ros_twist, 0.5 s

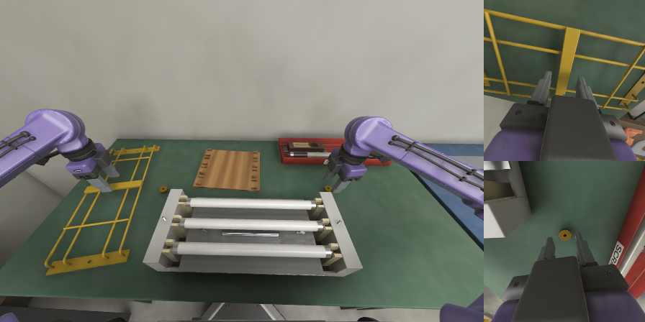R 460 -306 42, 1 0 -100, 99 12 1, 42. L 455 429 63, 0 1 -100, -99 -15 -1, 50. Base. Head 0 46. Camera 131 0 489, 70 0 -72, 0 -100 0

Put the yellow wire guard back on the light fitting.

right_twist: {linear: {x: 0.000, y: 0.000, z: 0.000}, angular: {x: 0.00, y: 0.00, z: 0.00}}
right_gripper: {position: 0.042}
left_twist: {linear: {x: 0.000, y: 0.002, z: -0.084}, angular: {x: 0.00, y: 0.00, z: 0.02}}
left_gripper: {position: 0.050}
cmd_vel: {linear: {x: 0.000, y: 0.000}, angular: {z: 0.000}}
head: {pan: 0.00, tilt: 0.00}
